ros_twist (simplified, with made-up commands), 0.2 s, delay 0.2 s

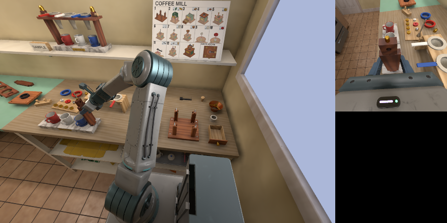R 463 -380 1027, 78 0 -62, -1 -100 -1, 49. Base. Head -83 46. Camera -66 70 1533, 8 -69 -72, -99 -12 0

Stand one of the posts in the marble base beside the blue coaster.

twist: {linear: {x: 0.014, y: -0.002, z: -0.028}, angular: {x: 0.00, y: 0.00, z: 0.00}}
gripper: {position: 0.039}
cmd_vel: {linear: {x: 0.000, y: 0.000}, angular: {z: 0.00}}
head: {pan: 0.00, tilt: 0.00}
